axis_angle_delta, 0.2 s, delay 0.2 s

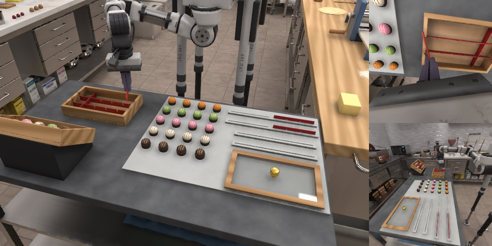R 635 -151 101, -2 0 -100, 42 -91 0, 1. Base. Camera 1403 371 603, -75 -30 -59, -37 93 0

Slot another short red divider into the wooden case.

position: 2.8 -10.2 -1.5; rotation: -0.03 -0.03 -1.00 17.4; gripper: 0.0
base: 0.0 0.0 0.0
